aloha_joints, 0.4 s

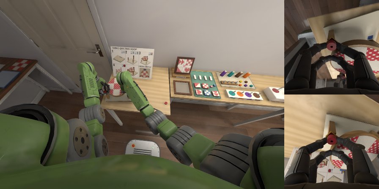R joints -43 26 14 69 136 113 74, 532 176 990, 30 11 -95, -35 94 0, 18, tips 18 -16 146, 18 18 146, -18 5 141, -18 -5 141. L joints 25 -2 64 41 135 141 -90, 492 350 988, -4 -19 -98, 98 -20 0, 19, tips 19 17 146, 18 -18 146, -18 -5 142, -18 5 142. Torso joints 831. Base. Camera 101 8 1662, 51 5 -86, 10 -99 0
[0.444, -0.041, 1.119, 0.724, 2.348, 2.469, -1.563, 0.15, 0.019, 0.017, 0.146, 0.018, -0.018, 0.146, -0.018, -0.005, 0.142, -0.018, 0.005, 0.142, -0.747, 0.451, 0.253, 1.211, 2.372, 1.968, 1.287, 0.15, 0.018, -0.016, 0.146, 0.018, 0.018, 0.146, -0.018, 0.005, 0.141, -0.018, -0.005, 0.141, 0.831, 0.000, 0.000, 0.000]

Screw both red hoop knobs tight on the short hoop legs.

[0.456, -0.035, 1.101, 0.743, 2.367, 2.475, -1.500, 0.19, 0.020, 0.020, 0.145, 0.018, -0.020, 0.146, -0.018, -0.007, 0.142, -0.018, 0.008, 0.142, -0.739, 0.447, 0.258, 1.212, 2.395, 1.964, 1.222, 0.19, 0.018, -0.020, 0.146, 0.018, 0.022, 0.146, -0.018, 0.007, 0.141, -0.018, -0.007, 0.141, 0.831, 0.000, 0.000, 0.000]
